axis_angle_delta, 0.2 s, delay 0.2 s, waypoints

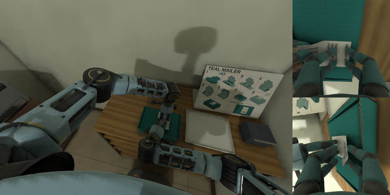R 392 -5 956, 79 -20 -58, -56 15 -81, 19, tips 19 -15 131, 19 20 132, -19 16 131, -19 -16 131. L 469 -17 942, -1 0 -100, 100 -1 -1, 19, tips 19 16 131, 19 -19 131, -19 -20 131, -19 17 130. Base. Camera 125 17 1545, 59 14 -79, 23 -97 0

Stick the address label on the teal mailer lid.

right position: -2.0 0.3 0.7; rotation: 0.09 0.16 -0.98 4.1; gripper: 1.5; thumb: 0.0 0.0 0.0; index: 0.0 -0.5 -0.2; middle: 0.0 0.0 0.0; ring: 0.0 0.0 0.1
left position: 0.1 0.2 -0.9; rotation: -0.42 -0.88 0.21 0.2; gripper: 2.2; thumb: 0.0 0.3 0.1; index: 0.0 0.1 0.1; middle: 0.0 0.0 0.0; ring: 0.0 0.2 0.1
base: 0.0 -0.1 0.0
